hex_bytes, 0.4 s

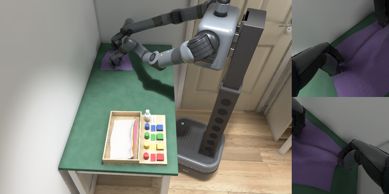R -221 1012 1503, 0 100 0, -100 0 1, 0, tips 17 46 121, 25 58 124, 6 57 124, -13 53 121. L -216 1035 1325, 0 100 0, 100 0 6, 13, tips 16 -32 123, 25 -60 123, 6 -63 124, -14 -60 121. Base. Camera 1051, 0 72 69, 100 0 0

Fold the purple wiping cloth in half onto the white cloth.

800800800800800800FFF8008008008008008008008008008008008007FE800816800800800FFF8017D67EC7FC82C7F48008277EE7FB80C800800800800
